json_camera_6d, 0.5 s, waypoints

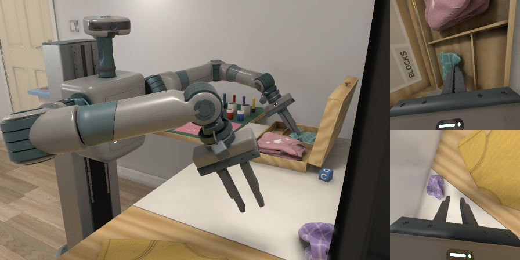R 122 160 752, 42 81 40, -90 34 26, 32. L 443 10 1494, 53 85 -4, -67 45 59, 3. Base. Camera 549, -1 -94 -33
{"right": {"position": [0.122, 0.160, 0.752], "rotation": [-0.076, 0.469, -0.880, -0.903, 0.342, 0.260], "gripper": 0.032}, "left": {"position": [0.443, 0.010, 1.494], "rotation": [-0.517, 0.287, -0.806, -0.670, 0.450, 0.590], "gripper": 0.003}, "base": [0.000, 0.000, 0.000]}

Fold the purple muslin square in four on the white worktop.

{"right": {"position": [0.123, 0.160, 0.751], "rotation": [-0.076, 0.471, -0.879, -0.902, 0.342, 0.261], "gripper": 0.032}, "left": {"position": [0.438, -0.065, 1.470], "rotation": [-0.519, 0.287, -0.805, -0.834, 0.038, 0.551], "gripper": 0.030}, "base": [0.000, 0.000, 0.000]}
